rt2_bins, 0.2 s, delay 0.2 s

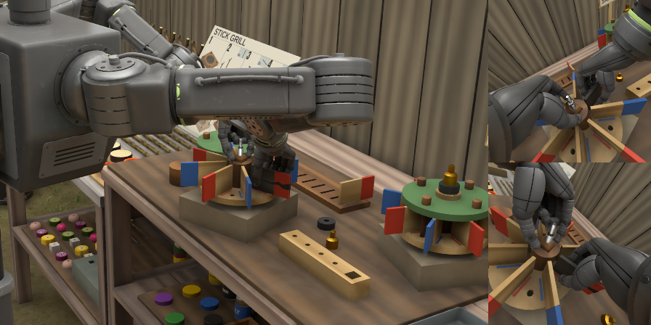R 470 -95 113, -8 24 -97, 95 30 0, 17, tips 13 24 104, 17 53 105, 4 54 105, -11 53 102, -23 56 92. L 462 -39 147, -8 -34 -94, -97 24 -1, 15, tips 14 -20 105, 13 -59 106, 5 -37 62, -8 -34 56, -18 -33 50. Base. Camera -557 -1137 705, 64 68 -36, 74 -68 3

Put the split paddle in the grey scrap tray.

0 128 128 128 128 128 128 237 128 129 128 128 126 128 128 126 128 128 125 128 128 125 128 128 128 128 128 128 128 255 129 122 125 129 133 124 128 128 127 128 128 127 129 128 127 128 128 128
